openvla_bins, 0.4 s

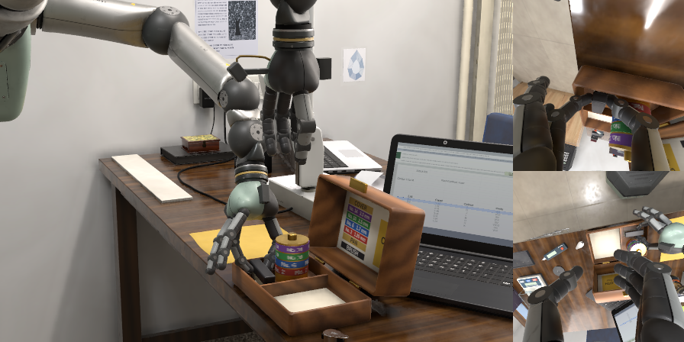R 54 -34 1158, 1 97 24, -29 -22 93, 46, tips 0 -33 145, 23 31 146, 0 31 146, -23 31 146. L 1 164 1365, 6 96 -28, 90 7 43, 16, tips 0 19 145, 23 -78 145, 0 -15 147, -23 -78 145. Base. Camera 529, 0 -97 -24

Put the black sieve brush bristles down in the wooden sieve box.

128 128 128 128 128 128 93 128 128 128 128 128 128 128 128 128 128 128 128 128 128 128 128 128 128 42 128 131 129 128 128 128 128 124 129 128 128 128 128 128 128
